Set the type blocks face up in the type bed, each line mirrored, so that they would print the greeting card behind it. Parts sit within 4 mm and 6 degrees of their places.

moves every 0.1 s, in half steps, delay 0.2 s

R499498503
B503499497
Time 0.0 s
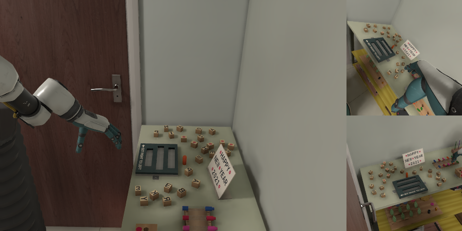C527 R441624440500600499592500540096t515488623i521606624m504606625r487607622l472604602e408528366

B509495488
B519490476
B528486464
B536482454
B541478447
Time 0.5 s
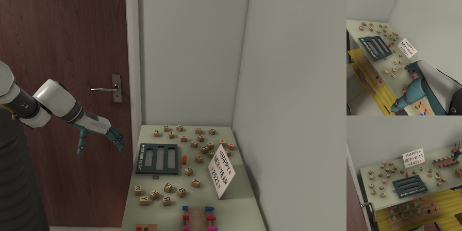C527 R446623433501600499594500534096t515488623i521606624m504606625r487607622l472604602e410528360

B545476444
B546475441
B545475441
B541477446
B536480453
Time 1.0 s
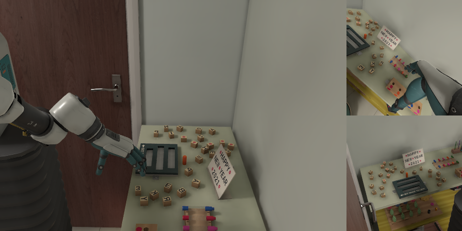C527 R467624406500600499599500514096t515488623i521606624m504606625r487607622l472604602e414529342

B530484461
B522489472
B513494484
hold
hold
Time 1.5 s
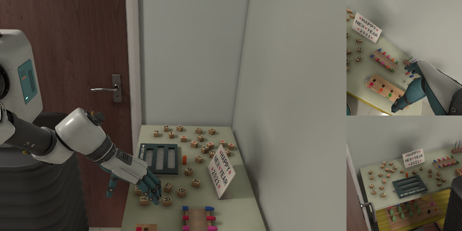C527 R475624387500600500600500501096t515488623i521606624m504606625r487607622l472604602e415528331

hold
hold
hold
R503500501
Ri499500500m500495500r500499500
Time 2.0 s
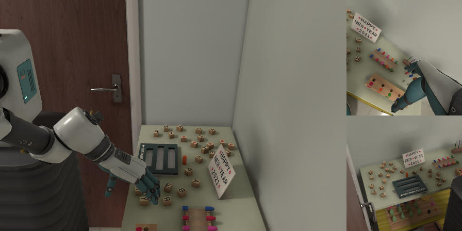C527 R474624387500600499600500501096t515488623i521606624m504606625r487607622l472604602e415528331

Ri497500500m500471496r500482501l500495503
Ri495500500m501446477r501452490l503467506
Ri495500500m502446460r502437461l507440489
Rm502467455r502455449l507442460
Rm501489470r502481459l502469454
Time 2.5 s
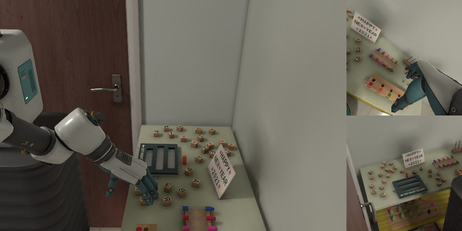C527 R474624387500600499600500501077t515488623i517605624m505555605r488559611l476571608e415528331

Rr501497482l501494468
Rr500499496l501500491
Rr500500495l501500496
hold
Rl500500498
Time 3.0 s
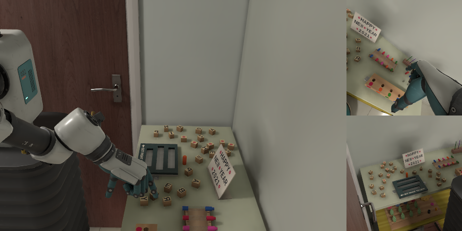C527 R474624387500600499600500501072t515488623i515605624m506544575r490540570l479538562e415528331

Rl500500499
B500501503
B502503511
B504505521
B505508530
B507510538
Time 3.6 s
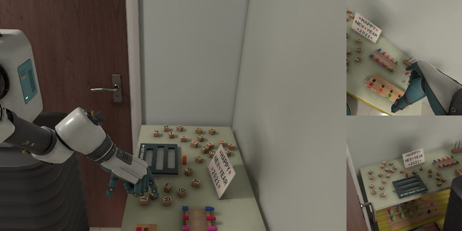C527 R476624390500600500600500503072t515488623i515605624m506544575r490540566l479539560e419528333

B509513546
B510515555
B510517562
B511518569
B513519573
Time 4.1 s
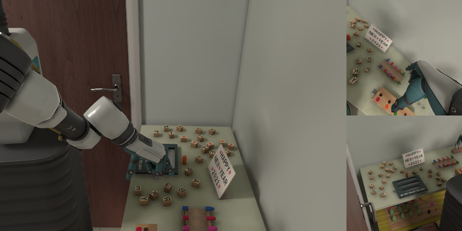C527 R487624413500600499598500519072t515488623i515605624m506544575r490540566l479539560e443528350

B513520577
B514522581
B514523584
B514523584
B514523585
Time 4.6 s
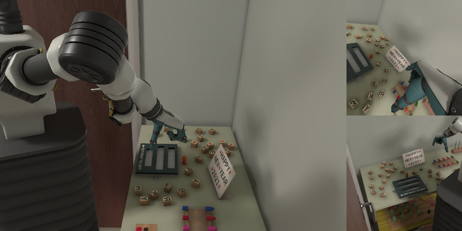C527 R498624456500600499589500546072t515488623i515605624m506544575r490540566l479539560e473528384

B514522583
B514522582
B513521578
B512520575
R496496501 B512518570
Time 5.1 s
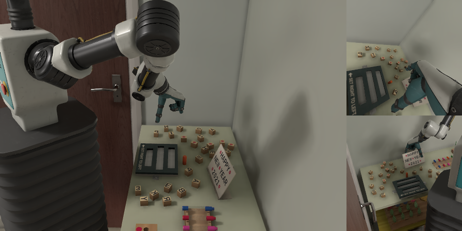C527 R495624504500600499571500570072t515488623i515605624m506544575r490540566l479539560e493528427

B511517564
B510515556
B509513549
B507511541
B506509533
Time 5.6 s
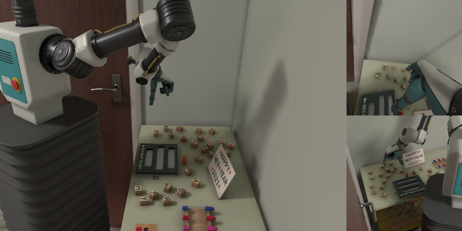C527 R483624539500600499553500585072t515488623i515605624m506544575r490540566l479539560e499528461

B504506523
B503503514
hold
hold
hold
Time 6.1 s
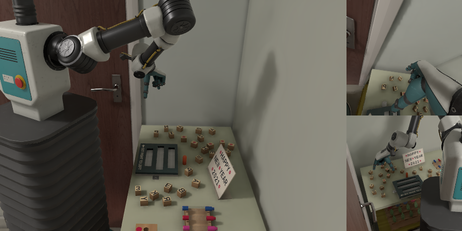C527 R476624552501600499544500590072t515488623i515605624m506544575r490540566l479539560e500528473

hold
hold
hold
hold
hold
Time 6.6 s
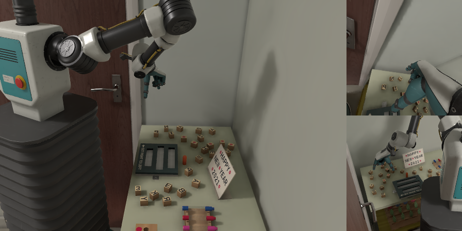C527 R476624552501600500545500590072t515488623i515605624m506544575r490540566l479539560e499528473

hold
hold
R503496503501500497500
R513492506503500497500
R522488509504500494500
R533486509505498492500
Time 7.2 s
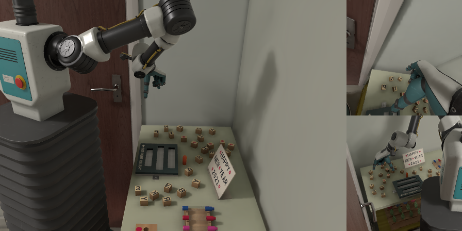C527 R478623552502600500545499590072t515488623i515605624m506544575r490540566l479539560e500529472

R544482509508498486500
R554480508509500484500
R562478507508500482500
R570478506508500482500
R577478501508502480500
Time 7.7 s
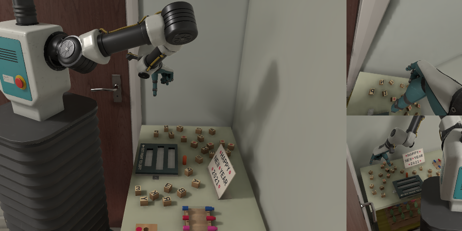C527 R490620554512599506543489589072t515488623i515605624m506544575r490540566l479539560e502536463

R584480496507504478500
R590484490504504477500
R592490483502504476500
R590496477500506477500
R588502472498508477500
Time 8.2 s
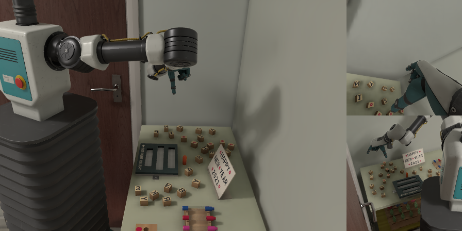C527 R511616553529595510542478588072t515488623i515605624m506544575r490540566l479539560e502552450

R586510466494508479500
R578520462493508481500
R571530461490508485500
R563540462487506488500e468608484
R553546463485506488500e466600494
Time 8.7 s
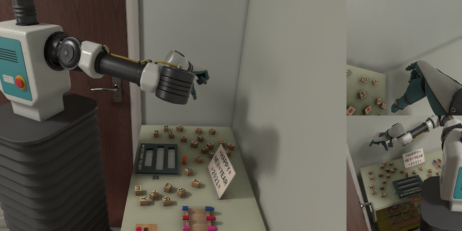C527 R532619544544590504544475586072t515488623i515605624m506544575r490540566l479539560e497577440

R541552468484504491500
R532558471483504496500
R523560476482502498500
R513560482485500499500
R504560488485498501500
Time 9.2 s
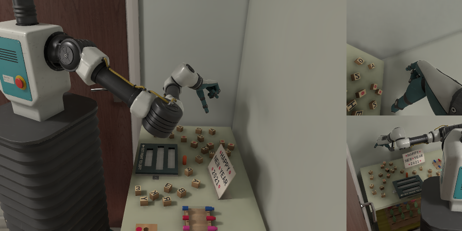C527 R543632535548587490546484587072t515488623i515605624m506544575r490540566l479539560e488601441

R498556490485496501500
R495550493486496503500
R493544498488496502500
R490538502491496503500
R491530503493496503500
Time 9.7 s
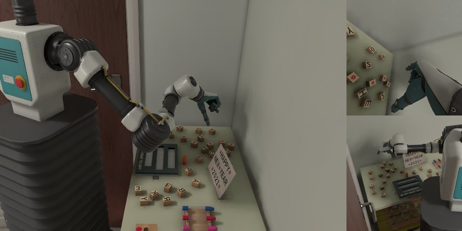C527 R543646532547587482544495590072t515488623i515605624m506544575r490540566l479539560e480615446

R490520502494496502500
R494510502496498501500
R496502501
hold
hold
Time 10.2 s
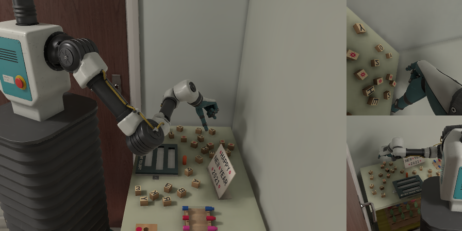C527 R542651532546586479542500591072t515488623i515605624m506544575r490540566l479539560e476620449

hold
hold
hold
R496494501
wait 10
Rt500511502i500483502
hold
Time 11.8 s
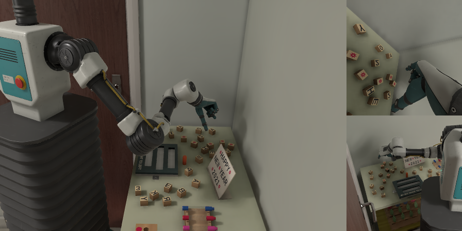C527 R542651532546587479542500591072t515488623i515605624m506544575r490540566l479539560e476620449

Rt500512501i500485501
Rt500510500i500490500
Rt500509500i500489500
Rt500510500i500489500
Rt500510500i500489500
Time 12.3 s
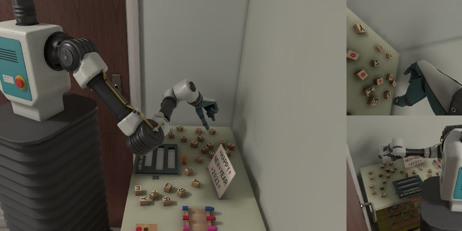C527 R542651532546587479542500591044t515505625i515583626m506544575r490540566l479539560e476620449

Rt500509500i500490500
Rt500508500i500494500
Rt500509500i500495500
Rt500510500
Rt500503499i500494499m500500499
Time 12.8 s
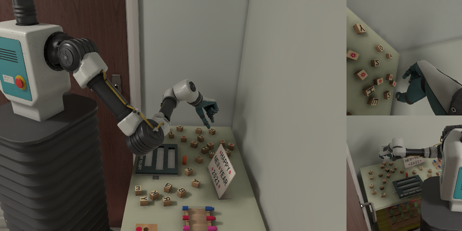C527 R542651532546587479542500591024t515518625i515570626m506544575r490540566l479539560e476620449

Rt500504499i500499499
hold
R503498501t500502500
R511498502m500500501
R527496503
R546496502
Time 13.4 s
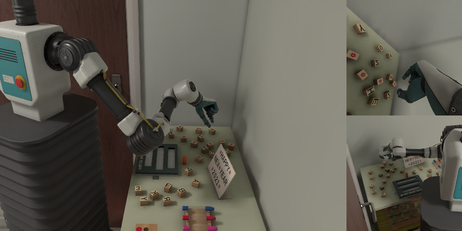C527 R542651532545587479542500591016t515524624i516568625m506544574r490540566l479539560e477620449

R568502500
R588510501
R588530501
R573558503
R548578502
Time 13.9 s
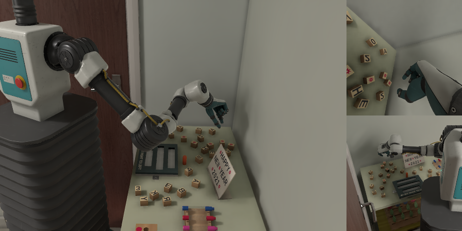C527 R557652533545587479542500591016t515525624i516568625m506544575r490540566l479539560e481619457

R522578501
R506562500
R498540501
R498520501
hold
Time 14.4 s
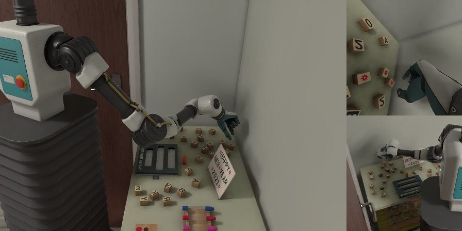C527 R567669533545587479542500591016t515525624i516568625m506544575r490540566l479539560e477624466

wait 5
R497496499
hold
hold
hold
R498490501
R500486500499500496500
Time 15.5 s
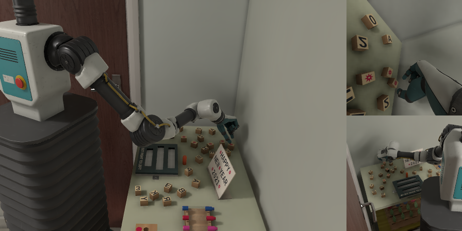C527 R567671533545587479542500591016t515525624i516568625m506544575r490540566l479539560e477624467

R501486504497500491500
R502494506493500488500
R502502506494500489500
R499510503497500493500
hold
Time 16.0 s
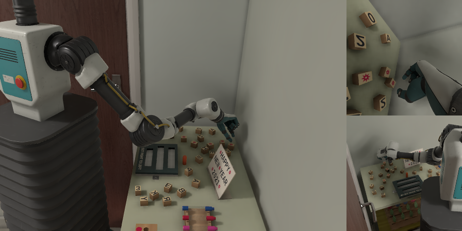C527 R568670533551583476542500591016t515525624i516568625m506544575r490540566l479539560e476625468

hold
hold
R498504501
R500510500
R498518501
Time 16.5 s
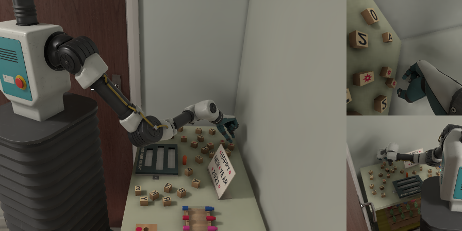C527 R568671533552582476542500591016t515525624i516568625m506544575r490540566l479539560e475626469

R498522501
R498526501
R498526501
R498520501
R497514499
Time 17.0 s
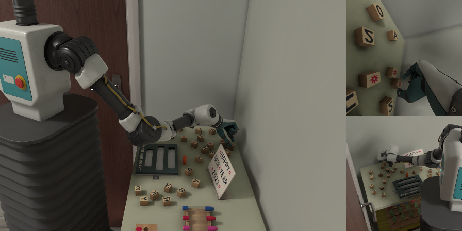C527 R568677533552582476542500591016t515525624i516568625m506544575r490540566l479539560e473628472

hold
R497500499
hold
hold
Rt500505500i500497500
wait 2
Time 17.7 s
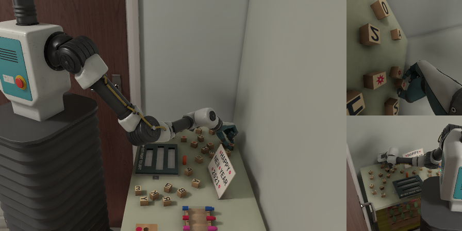C527 R568680533552582476542500591016t515525624i516568625m506544575r490540566l479539560e473628473

Rt500504500i500497500
Rt499504500
Ri499497500
Rt500501500i499500500
Rt501505498i500495498m500500498r500500499l500500499
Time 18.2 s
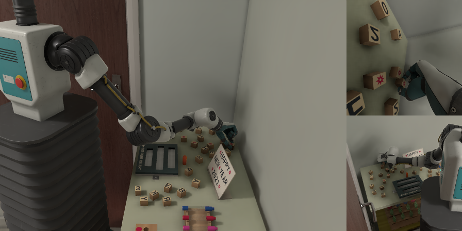C527 R568680533552582476542500591008t515531624i516565625m506544575r490540566l479539560e473628473

Rt502510497i502489497m500500497r500500497l501500497
Rt501513496i502487496m500500497
R498492501m500500497r500500497
R498484501t501513496m500500497r500500497l501500497
R493470498m500500497
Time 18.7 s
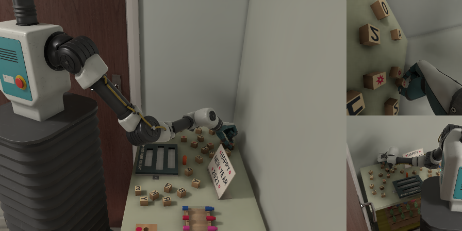C527 R568680533552582476542500591006t515532624i516563625m506544572r490540564l479539557e473628473

R486454497498498501500m500500497r500500497
R468444495500494500500m500500497r500500497l500500498
R441444492500490500500
R413456485500486500500m500500497r500501497l500501498
R394472484500482500500
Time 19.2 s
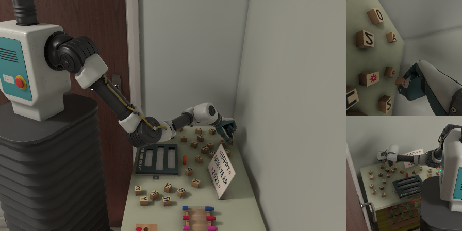C527 R564671533553582477539500592006t515532624i515563625m506544567r490540559l479539554e474626463

R387488482500480500500m500500497
R385494483500480500500
R385496483500480500500m500501498r499501499l500501499
R386498485501480502500
R386500485499482503500
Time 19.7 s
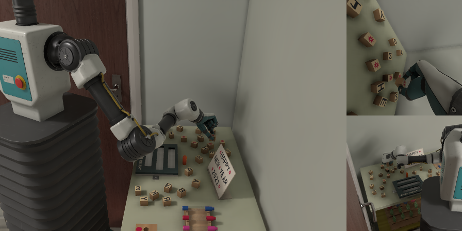C527 R539667529556582486525500597006t515533624i515563625m506544564r490540557l479540552e467624442

R384498486498482501500r500502499l500501499
R386498485500480500500
R390498485500480500500
R403502487501484502500
R420506491500488500500
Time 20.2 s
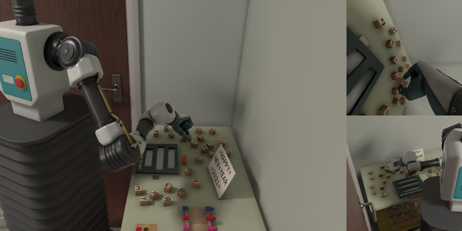C527 R512667525558582495509500600007t515533624i515563625m506545563r490543556l478542551e454623429

R445512495500490500500
R467516497
R485512501
R494506502
hold
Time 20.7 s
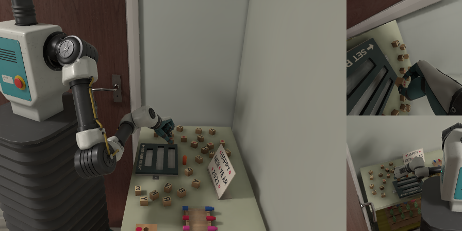C527 R497669523558582500500500600007t515533624i515563625m506545563r490543556l478542550e440627427

R499498503498498501500
hold
hold
hold
R503498503
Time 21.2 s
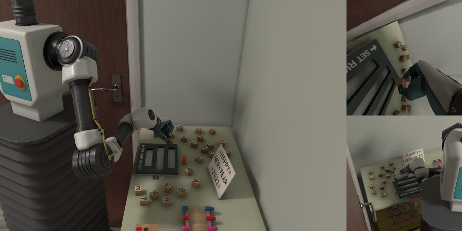C527 R497670523557582500500500600007t515533624i515563625m506545563r490543556l478542550e441627426

R510498503501498502500
R511498502501496502500
R509500501
R504502500
R501506502
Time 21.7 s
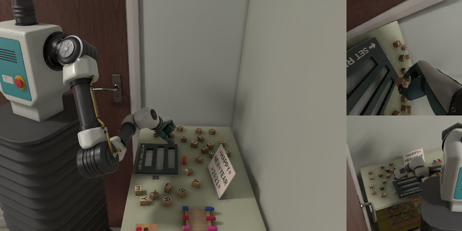C527 R499670523557582501498500600007t515533624i515563625m506545563r490543556l478542550e445624425

R499508503
R497510503
R499510503
R499512503
R499512503
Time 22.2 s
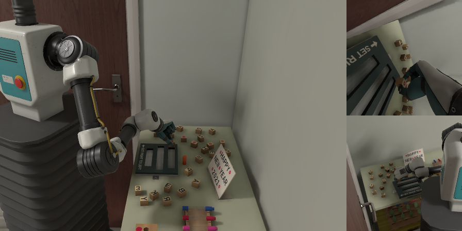C527 R499672523557582501498500600007t515533624i515563625m506545563r490543556l478542550e444625426

R499512503
R499510503
R500510504
R500508504
R499508503
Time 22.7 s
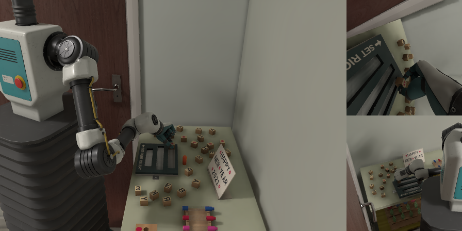C527 R499675523557582501498500600007t515533624i515563625m506545563r490543556l478542550e442627427

R499506503
R499508503
R498508505
R498508505
R500504504
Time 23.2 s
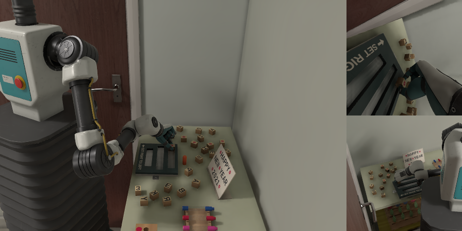C527 R499678523557582501498500600007t515533624i515563625m506545563r490543556l478542550e440628428

R499504503500500500500
R499498503
hold
hold
hold
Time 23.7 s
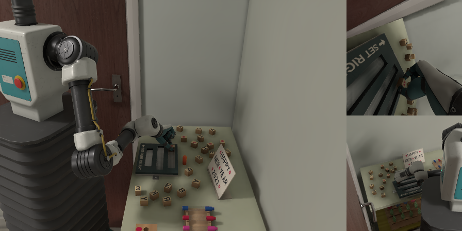C527 R499678523557582502498500600007t515532624i515563624m506545563r490543556l478542550e439629428

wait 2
Rt500506498i501494498
Rt500499500i500499500
Rt500498500i500502500
Rt500496500i500504500
R501498502t500492500i500508500m500500502r500499502l500499501
Rt500492500i500510500m500499507r500497503l501498505
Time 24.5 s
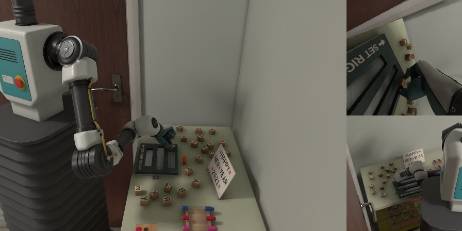C527 R499678523557582501498500600010t515530624i515564625m506545563r490543556l478542550e439629428

Ri500505501m500498507r500498506l500499504
Ri500501501m500499508r500499504l501498504
R499494503m500500505l500499504
R499488503r500501504l501499504
R498474505m500500502l500500504
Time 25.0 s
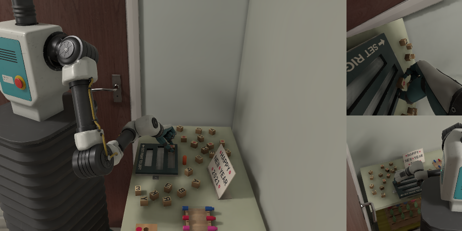C527 R499678523557582502498500600021t515522624i515573625m506543571r490540561l479539555e440628428

R497458510l500500502
R497454531501500508500m500500501r500500502l500500501
R494462560501500519500r500499501
R492474588499498526500
R488486605499498530500
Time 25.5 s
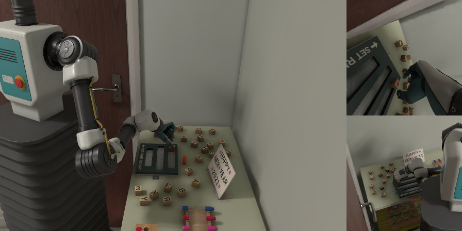C527 R499671526554584502498499600021t515522624i515572626m506543574r490541565l478539559e444629431

R486494612498498535500
R484496613498498535500
R487494609498498535500
R487494603499498532500
R489496592500498528500
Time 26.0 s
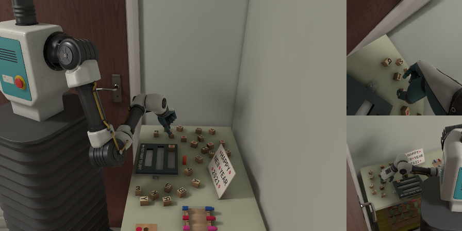C527 R495669551530595501496500600021t515522624i515572626m506543574r490540566l478539560e445641464

R487500575500498523500
R491504555500498517500
R495506532500500511500
R497506514
R497502503
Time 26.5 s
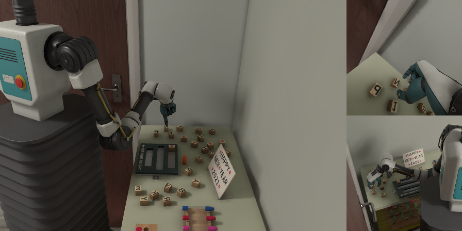C527 R492670570510599500495500600021t515522624i515572626m506543574r490540566l478539560e447640483

hold
R498498501
R498498501
hold
R500504500
R501510502
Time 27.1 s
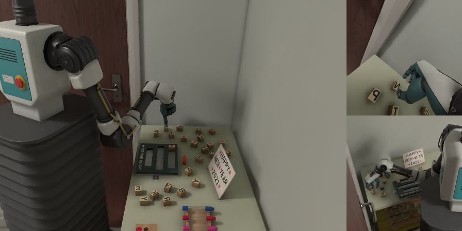C527 R492671571509600500495500600021t515522624i515572626m506543574r490540566l478539560e447640484

R503518501
R501522502
R500528500
R498528501
R498522501
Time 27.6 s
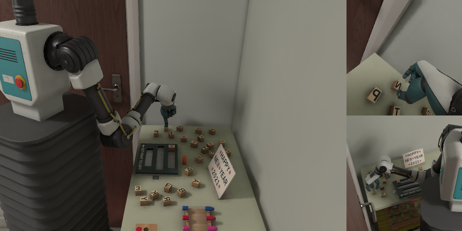C527 R493675571509600500495500600021t515522624i515572626m506543574r490540566l478539560e446641484

R498514501
hold
hold
hold
Rt500504501i500494500
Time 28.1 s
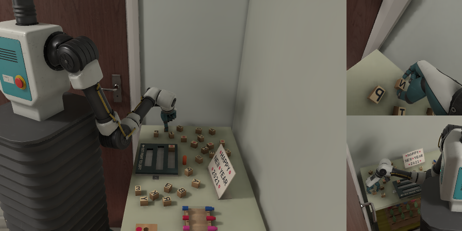C527 R493680571509600500495500600021t515522624i515572626m506543574r490540566l478539560e445641484

hold
Rt500504500i500494500
Rt500506500i500494500
Rt500506500i500494500
Rt500502499i500497499
Rt501507498i501493498m500500499r500500499l500500499
